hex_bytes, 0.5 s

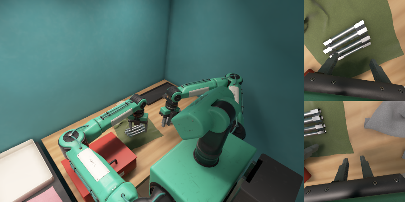R 112 761 768, -15 98 -13, 84 20 50, 29. L -53 788 747, 0 100 0, 99 0 -14, 79. Base. Camera 841, 2 61 79, 100 -3 0

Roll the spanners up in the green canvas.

8028347DF7B780781DBC88737A47F77FF806CB6406800800800
